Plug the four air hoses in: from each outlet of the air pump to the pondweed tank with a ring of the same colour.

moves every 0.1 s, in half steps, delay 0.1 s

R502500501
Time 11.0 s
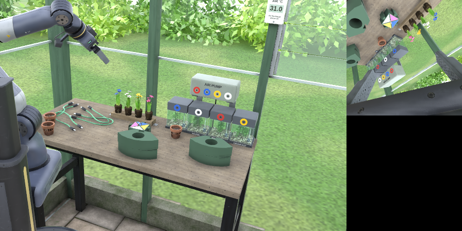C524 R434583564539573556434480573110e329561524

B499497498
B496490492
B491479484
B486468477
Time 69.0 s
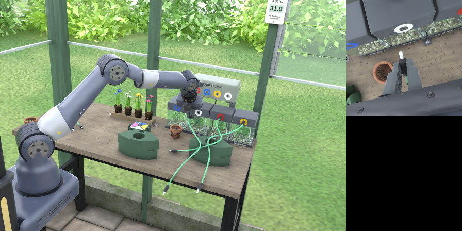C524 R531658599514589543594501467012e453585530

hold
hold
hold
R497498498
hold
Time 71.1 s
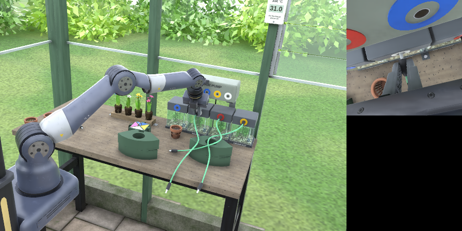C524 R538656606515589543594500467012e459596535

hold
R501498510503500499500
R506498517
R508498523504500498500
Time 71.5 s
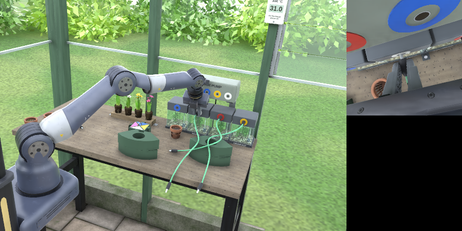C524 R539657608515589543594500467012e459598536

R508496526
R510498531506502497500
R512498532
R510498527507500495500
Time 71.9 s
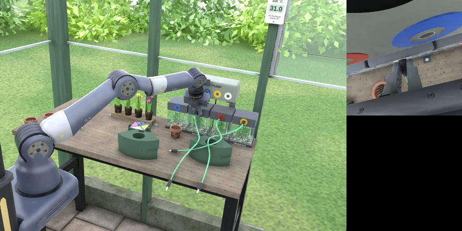C524 R539657609514589543594501467012e461601537

hold
hold
R508498518
R504498509505500496500
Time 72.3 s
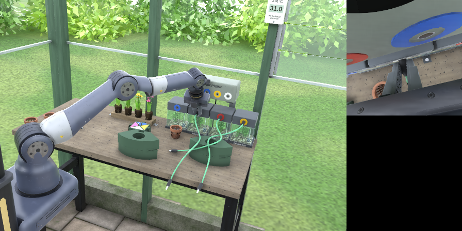C524 R539657609514589543594501467012e460601537

R501498503502500497500
R498498496
R498498496501500498500
hold
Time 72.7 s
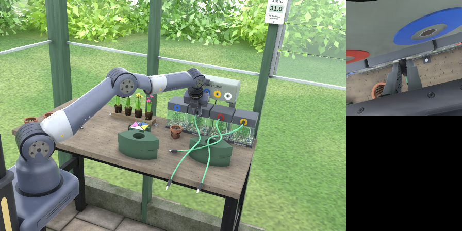C524 R539657609516589544594500467012e459598536

hold
hold
R498498496500500500517
hold
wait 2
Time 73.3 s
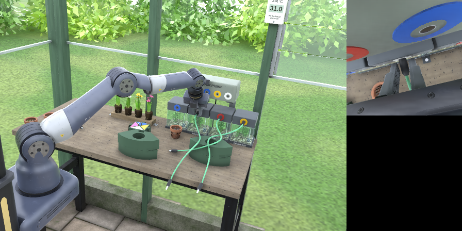C524 R539657608516589544594500467028e459598536

R498494496
R494480490500502500500
R484466484499504502500
R454468483496516502500
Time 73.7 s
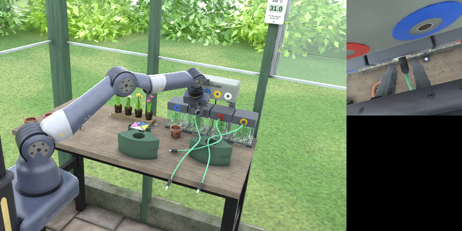C524 R538654607516589543594500466029e458594535

R423478486492530502500
R399490491491540504500
R391502497494546506500
R389508501497548505500
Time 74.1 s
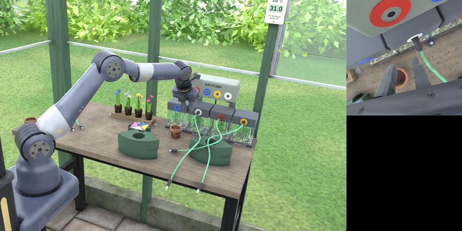C524 R522651605523591534583500445029e441577533

R389510501498548503500
R391510502499546502500
R391510502499546502500
R389510501498548503500
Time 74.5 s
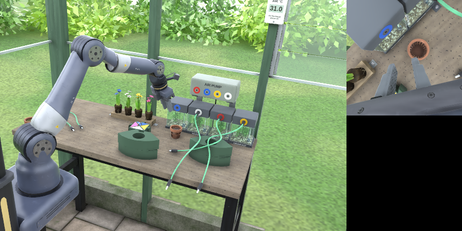C524 R498653605532592524560500420029e425567532

R386510501500548504500
R386508501501548503500
R389510501501548503500
R389510501501548503500
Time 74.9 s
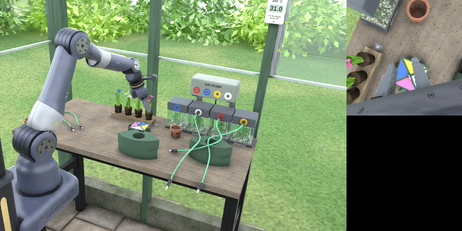C524 R474655606537592511528500404029e414564533

R389510501501548503500
R389510501501548503500
R389512501501548503500
R389512501501546503500
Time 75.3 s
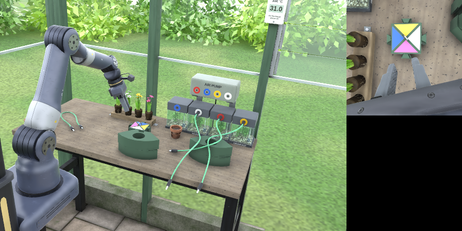C524 R449657606538593498493500400029e405564536

R391512502501546503500
R392514500501546503500
R393518501501544503500
R395520502501544503500
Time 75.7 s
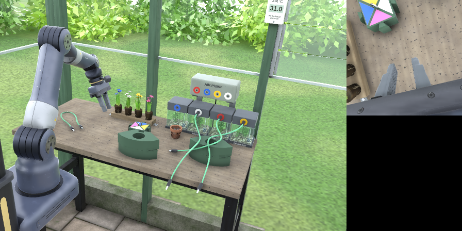C524 R425660606534593485460501409029e397566541

R396522500501544503500
R398524501501544503500
R398526501501542503500
R404524502501540503500
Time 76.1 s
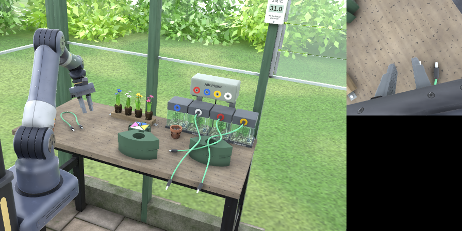C524 R403665607527593476432501426029e389570548

R409524501501538503500
R431518500499530502500
R454512499500520500500
R479506500
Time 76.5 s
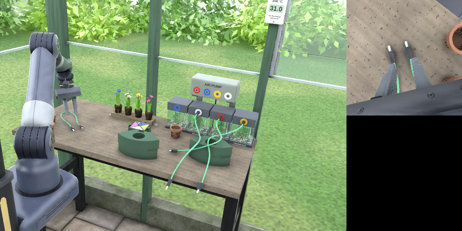C524 R385670607520593469416500445029e384574552

R494500499
R501498498
hold
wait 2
R503498499
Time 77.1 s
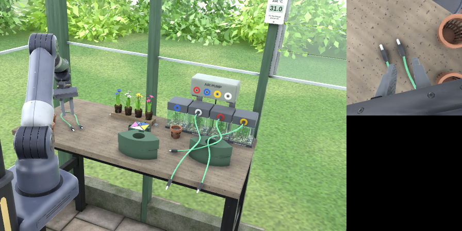C524 R384671607520593470415501447029e384574552

R505498499
hold
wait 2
R505512491500498500500
R511528485498494499500
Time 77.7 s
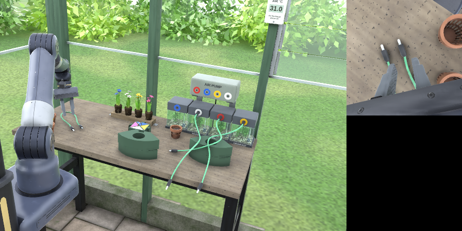C524 R384671607520593470415501447029e384574552

R515540478497490501500
R516546477497488501500
R515544478498490499500
R512538484
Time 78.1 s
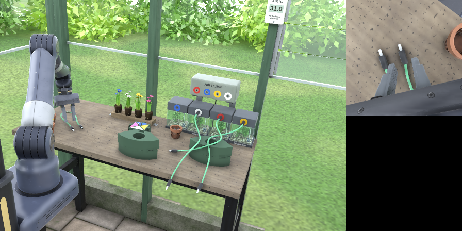C524 R387680603522593469419499441029e384576554

R510530487
R509524489500500500500
hold
R502504497
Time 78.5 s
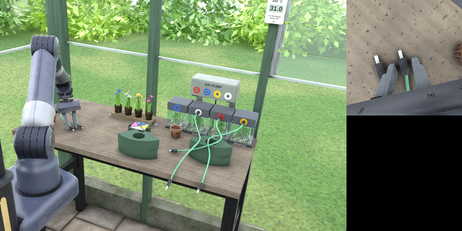C524 R389686601523592469420500440029e384577555

hold
hold
R502506497500500500471
hold
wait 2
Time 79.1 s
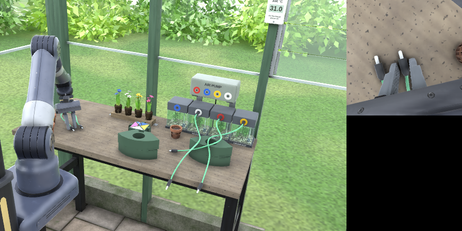C524 R389686601523593470420500440013e385577555

hold
hold
R502496497
R504478498
R514454508500490500500
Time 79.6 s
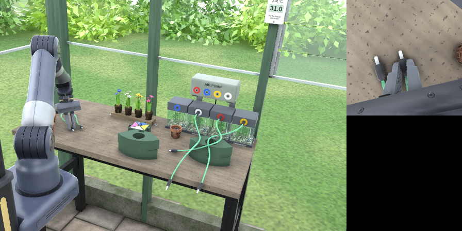C524 R389684601523592469420500440012e385576554

R531434522500476500500
R546428536500464500500
R559428546500454500500
R566430550502448501500
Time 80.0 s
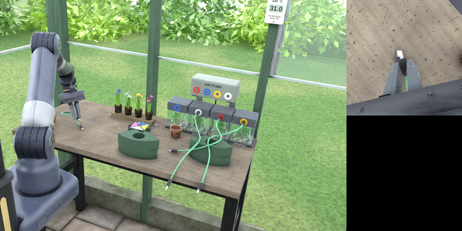C524 R398670608529593476438499422012e388572550

R565428544502448501500
R563422534501448498500
R561416522501450498500
R558408508502452501500
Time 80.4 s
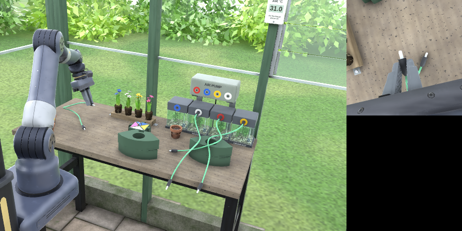C524 R411653617535593489472499404012e392568544

R554406494500454500500
R549406480500458500500
R546406469500462500500
R550412464500464500500
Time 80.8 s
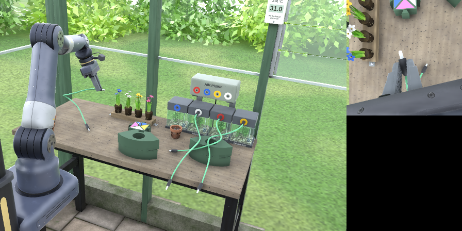C524 R422633614536593501504500400012e396560530

R562420464498464499500
R578438469498464499500
R593458475501464498500
R602480483501468498500
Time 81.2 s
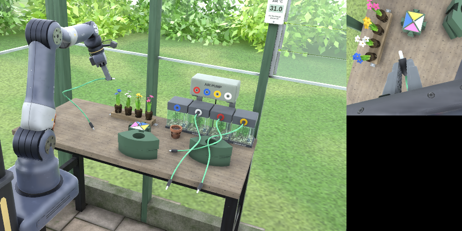C524 R438620607535593511530500405012e399556519

R606498487500472500500
R606512492498474499500
R605520494499474497500
R601526496501472498500
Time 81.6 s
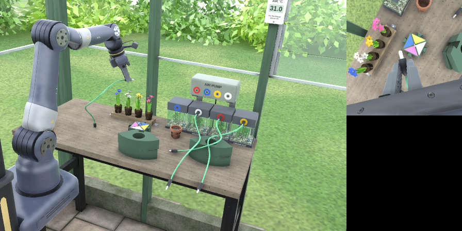C524 R461622606532593517549499413012e406557520

R600530495500470500500
R594538494500468500500
R589546494501464498500
R581552491501460498500
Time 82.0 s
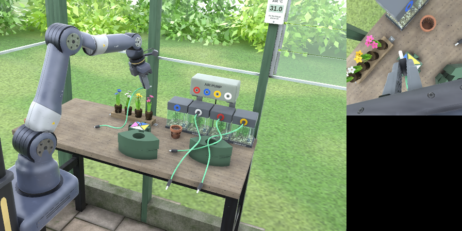C524 R482630605526593525569500427012e416560523

R575558490498458499500
R569562492498458499500
R567564492501458498500
R558562496501462498500
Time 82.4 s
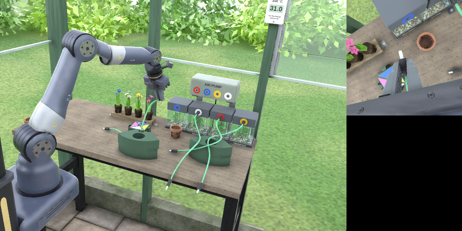C524 R498644603517593532588500452012e429567527

R545556505500470500500
R530546515500480500500
R519534520
R507518516
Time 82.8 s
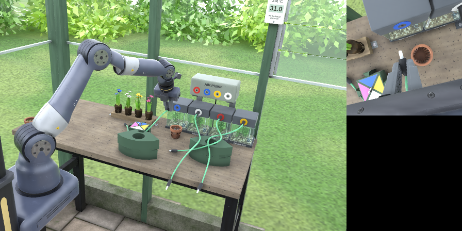C524 R505654606512593534594500466012e438574532

R501506505
R498500499
hold
hold
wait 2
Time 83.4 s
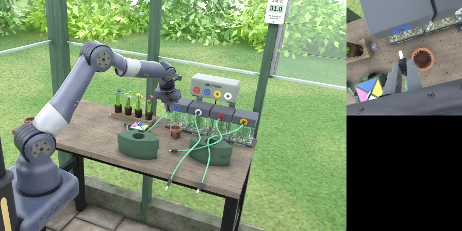C524 R505655607512593534594500466012e438575533

R496498500
hold
hold
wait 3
R507500504
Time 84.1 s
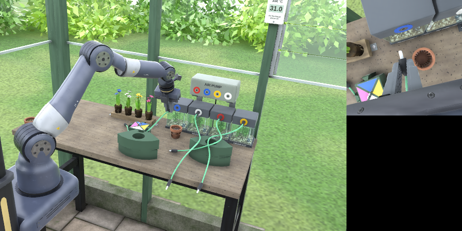C524 R505655607512593534594500466012e438575533

R516502512498498499500
R523504516497498501500
R524504518
R519502515
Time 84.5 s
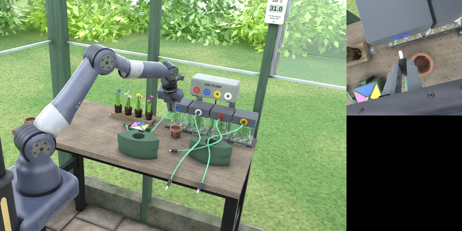C524 R510656611512594533594500467012e442580536

R513500514
R508498514
R504498514
R502498513
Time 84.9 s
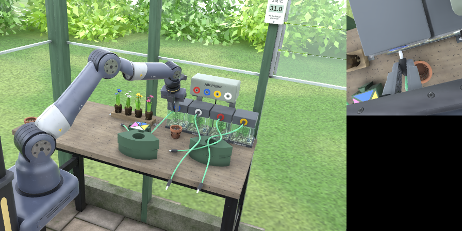C524 R512657614512594533594500467012e444583539

R501498510
R502498504
hold
hold
